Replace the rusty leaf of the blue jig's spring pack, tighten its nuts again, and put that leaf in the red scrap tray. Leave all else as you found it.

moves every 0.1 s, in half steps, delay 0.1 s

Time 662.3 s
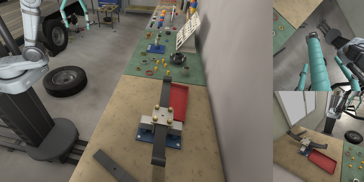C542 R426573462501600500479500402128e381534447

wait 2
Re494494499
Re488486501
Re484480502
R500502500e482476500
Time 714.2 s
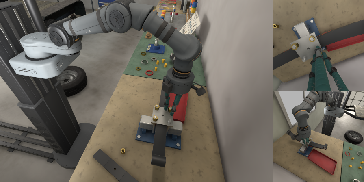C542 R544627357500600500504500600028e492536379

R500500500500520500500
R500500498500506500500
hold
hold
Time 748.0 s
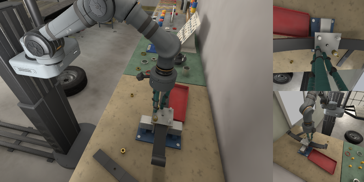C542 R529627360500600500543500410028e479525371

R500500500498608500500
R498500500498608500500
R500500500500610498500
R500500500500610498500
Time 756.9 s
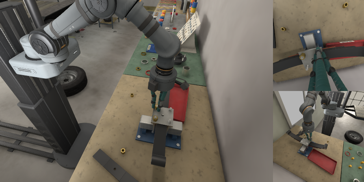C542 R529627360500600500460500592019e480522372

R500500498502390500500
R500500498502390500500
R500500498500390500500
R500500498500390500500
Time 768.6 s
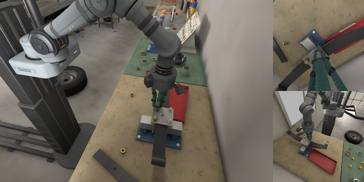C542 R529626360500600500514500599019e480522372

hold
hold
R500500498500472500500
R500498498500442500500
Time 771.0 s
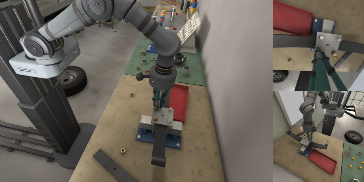C542 R529626360500600500568500427018e478524371

R500498498502390500500
R500500498500394500500
R500502498500408500500
R500500498500428500500
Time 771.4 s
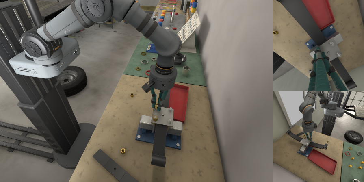C542 R529625360500600500600500499018e477525370

R500498498500460500500
R500494498
hold
hold
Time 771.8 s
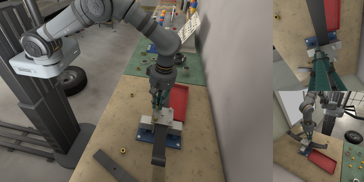C542 R529625360500600500597500524018e477525370

R500500500
hold
R500498500
R500486500
R498472500
R494464508500502500500
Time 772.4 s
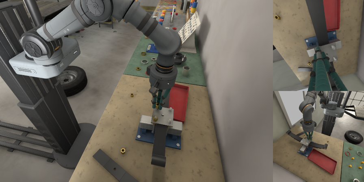C542 R529624360500600500597500524018e477524370

R484464518500506500500
R470478531500512500500
R461496544500520502500
R459514546500524502500
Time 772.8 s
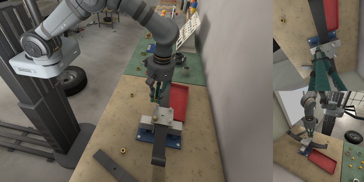C542 R525617364501600500598499519018e472518372

R462530541500526502500
R462544539500530500500
R460554542500534500500
R459556544500534500500e494512520
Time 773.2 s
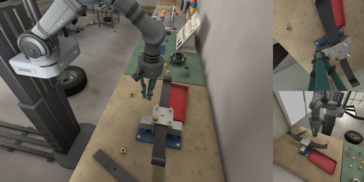C542 R517623374500600500600500498018e469515377

R457556545500534500500e492516520
R459556544502536500500
R459558544502536500500
R459558544500534500500
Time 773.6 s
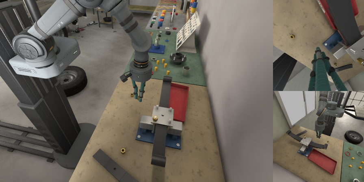C542 R507637385500600500595500469018e468519383

R459556546500534500500
R459556546500536500500
R460556542500534500500
R465552537502528500500
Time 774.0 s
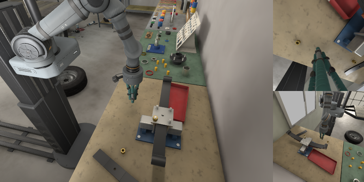C542 R499649394500600499585500448018e470524389

R472548529502522500500
R482538519
R492526508500504502500
R497514503
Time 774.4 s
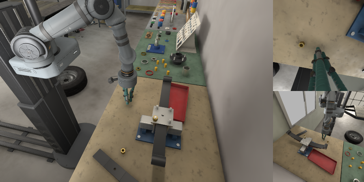C542 R493659400500600500576500435018e471531395

hold
hold
hold
R502500500500502500500
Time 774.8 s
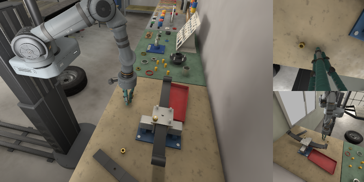C542 R492661401499600500575500434018e472532395

R502504500500506498500
R500506500
R498508500500502500500
R500510500
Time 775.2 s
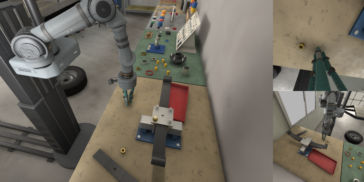C542 R492662400500600500574500432018e472533396

R502510500
R502506500
R500500500
hold
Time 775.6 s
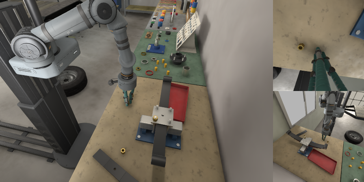C542 R492663400500600500573500432018e473534396

hold
hold
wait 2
R500500500500500500512
hold
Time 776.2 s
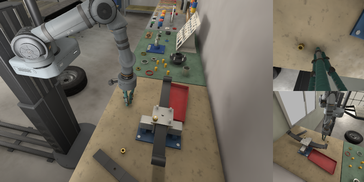C542 R492663400500600500573500432018e473534396

hold
hold
R500496500
R500480500500502500500
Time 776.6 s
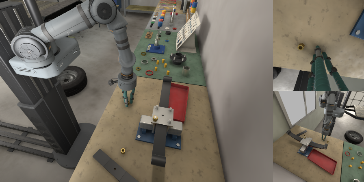C542 R492663400500600500573500432030e473534396

R502464498500508500500
R506450490500530500500
R512442479500554500500
R519446467500580500500
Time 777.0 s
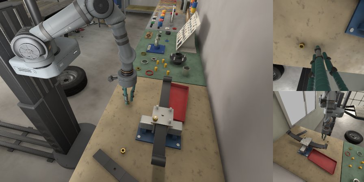C542 R493656400500600500566500425030e470528394

R524456460500598500500
R529460455500604500500
R528458453498606500500
R529458455498606500500
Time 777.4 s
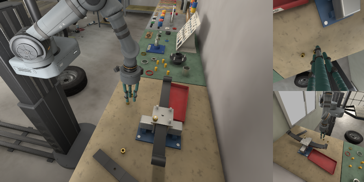C542 R498645391500600500503500400030e467521386

R527460455498606500500
R527460455498604500500
R529458455498604500500e489490472
R529458455498606498500
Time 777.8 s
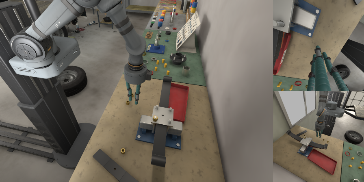C542 R503636381499600500430500429030e466517380

R526460453498606498500
R529460455500606498500
R529460455500604500500
R529460455498604500500
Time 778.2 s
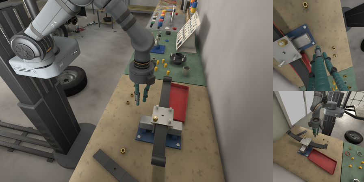C542 R510626371500600500400500502030e465515374

R530462452498606500500
R530472450498606500500
R533482445498604500500
R534490443498606500500
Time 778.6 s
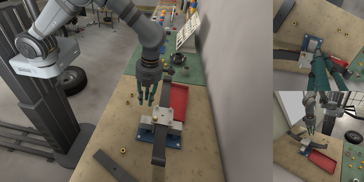C542 R516618360500600501432499573030e467514369

R534500443498604498500
R533510447498588498500e523534474
R527520457498568500500e521540477
R514532472498542500500
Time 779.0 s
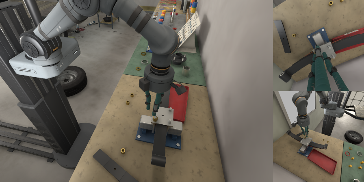C542 R524619346500600501507499600030e473523362

R506540490498520498500
R502534502
R500524502500500498479
R500514500
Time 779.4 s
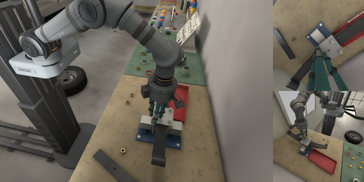C542 R525626344500600500522500598030e475526361

R500506498
R500500500500500500500
hold
hold
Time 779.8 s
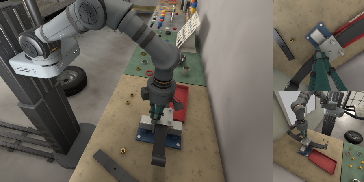C542 R525627344500600500522500598018e476527361

hold
hold
hold
hold
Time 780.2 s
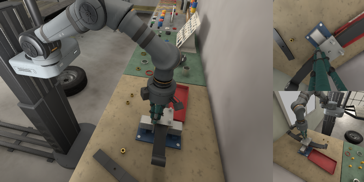C542 R525627344500600500522500598017e476527361

R500498498500466500500
R502498498500432500500
R502498498500408500500
R502498498500394500500
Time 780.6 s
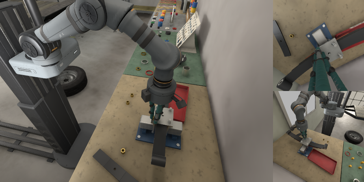C542 R525627344500600500498500600018e476527361

R502498498502388500500
R502498498502388500500
R502498498502390500500
R502498498502390500500
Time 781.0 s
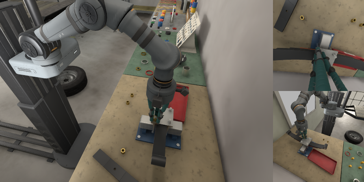C542 R525627344500600500426500567018e475527361

R502498498502388500500e495508495
R502498498500388500500
R502498498500390500500
R502498498502390500500
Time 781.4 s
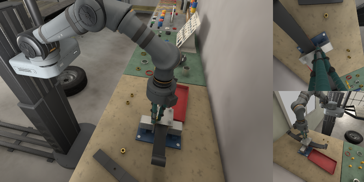C542 R525627344500600500401500489018e475528361

R502498498502388500500
R502498498502390500500
R502498498500390500500
R502498498500388500500
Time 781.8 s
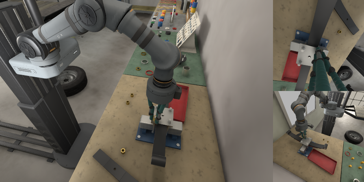C542 R525627344500600500441500419018e475528361

R502498498500390500500
R502498498502390500500e497508495
R502498498502390502500
R502498498500390500500
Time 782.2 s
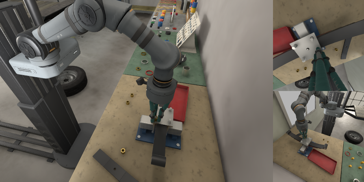C542 R525627344500600500530500405018e474529360

R502498498500390500500
R502498498500388500500
R502498498500388500500
R502498498500392500500
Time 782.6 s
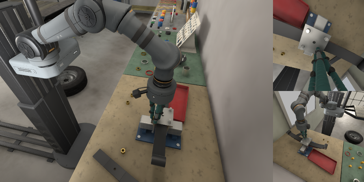C542 R525627344500600500586500450018e474528360

R502498498500402500500
R502498498502420500510
R502498498502456500500
R500500500500496500500
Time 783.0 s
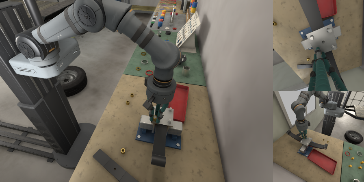C542 R525627344500600500598500520020e474528360

R498502502500536500500e500506498
R498500502500564500500
R498500498498588500500
R500500500498602500500
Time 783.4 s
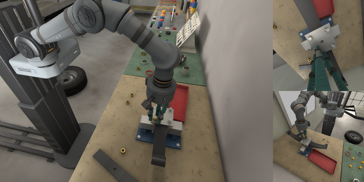C542 R525627344500600500600500499028e474528360

R502502502500608500500
R500500502500610500500
R498500498500610500500e497504497
R500500500500610500500
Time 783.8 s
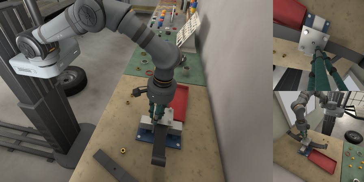C542 R525627344500600500569500428028e475528360

R500500500500610500500
R502500502498610500500
R500500500498610500500
R500500500500610498500
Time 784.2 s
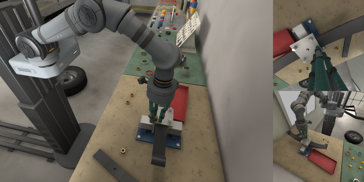C542 R525627344500600500492500400028e475528360

R500500498500610498500
R500500500500610500500
R500500502498610500500e498506500
R500500502498610500500
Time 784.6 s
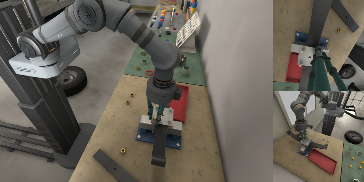C542 R525627344500600500415500447028e475528361

R498498498500610500500
R500500498500610500500
R502500500498610500500
R500500502498610500500
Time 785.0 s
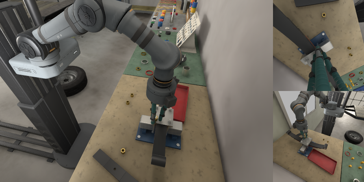C542 R525627344500600500404500528028e475528361

R500500500498610498500
R500500500498610498500
R500500500500610500500
R500500502500606500500
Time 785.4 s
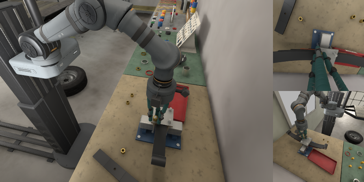C542 R525627344500600500457500590028e475527361

R500500500498594500500
R500500500498578500486e496502501
R500500498500548500500
R498500498500522500500
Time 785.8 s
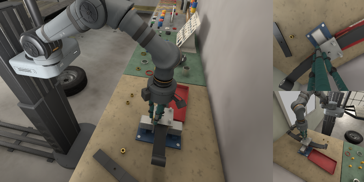C542 R525627344500600500516500599026e476526361

hold
hold
hold
R502500498500464500500
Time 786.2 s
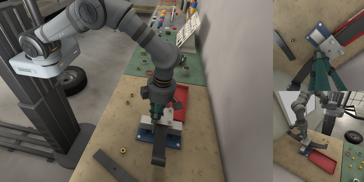C542 R525627344500600500525500597019e475527361

R502500500502426500500
R502500500502406500500
R502500498500396500500
R502500498500390500500
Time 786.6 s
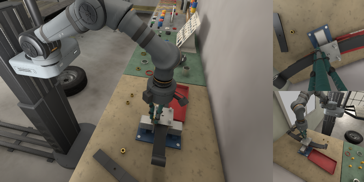C542 R525627344500600500480500598018e475527361

R502500498502390500500
R502500498502390500500
R502500498502390500500
R502498500500390500500e494506499
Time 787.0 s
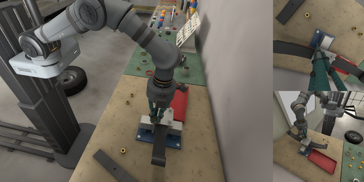C542 R525627344500600500414500551018e475527361

R502498498500390500500
R502498498502390500500
R502498498502390500500
R502498498502390500500
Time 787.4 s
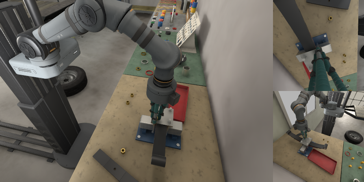C542 R525627344500600500404500471018e475528361

R502498498502390500500
R502498498500390500500
R502500498500390500500
R502500498500390500500
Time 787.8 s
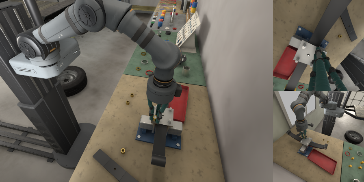C542 R525627344500600500458500409018e475528361

R502500498502390500500
R502500498502390500500e493506495
R502500498500390500500
R502500498500390500500
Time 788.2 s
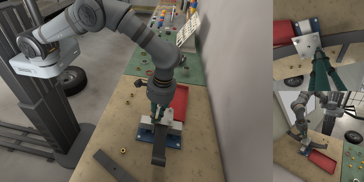C542 R525627344500600500548500413018e474528360

R502498498500390500500
R502498498500390500500
R502500498500392500500
R502500498500402500500
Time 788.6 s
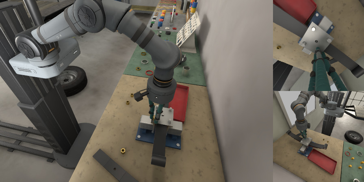C542 R525627344500600500595500467018e474528360

R502500498500418500510
R502500498500454500500
R502500498500494500500
R500500500500534500500
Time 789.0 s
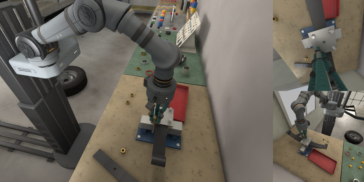C542 R525627344500600500597500524027e474528360

R498500502500564500500e496504499
R498500502500588500500
R500500500500604500500
R500500500500608500500
